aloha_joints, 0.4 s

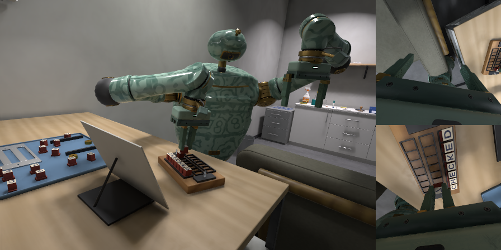R joints 107 45 -77 116 -135 139 1, 470 -208 78, -8 -10 -99, 31 -95 7, 17. L joints 143 32 -97 94 163 -123 105, 512 142 231, 0 0 -100, 0 -100 0, 110. Torso joints 164. Base. Camera 1079 -331 301, -95 20 -24, 19 98 6
[2.491, 0.552, -1.701, 1.632, 2.853, -2.154, 1.840, 1.00, 1.870, 0.792, -1.344, 2.022, -2.359, 2.425, 0.010, 0.15, 0.164, 0.000, 0.000, 0.000]

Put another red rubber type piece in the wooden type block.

[2.490, 0.552, -1.701, 1.632, 2.853, -2.154, 1.840, 1.00, 1.852, 0.798, -1.345, 2.028, -2.364, 2.411, 0.019, 0.11, 0.164, 0.000, 0.000, 0.000]
